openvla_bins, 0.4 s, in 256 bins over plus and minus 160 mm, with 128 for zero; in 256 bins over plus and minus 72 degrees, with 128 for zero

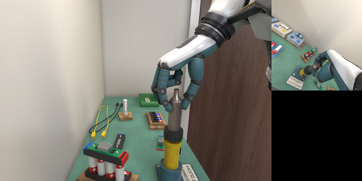R 84 27 331, -1 96 27, -100 0 -3, 16, tips 16 33 123, 24 65 125, 5 63 124, -10 40 61, -21 39 55. Base. Camera 1103, 1 -96 -27

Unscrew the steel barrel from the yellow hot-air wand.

128 128 128 129 57 108 4 126 120 134 128 132 131 128 132 131 128 129 125 127 128 126 128 128 128
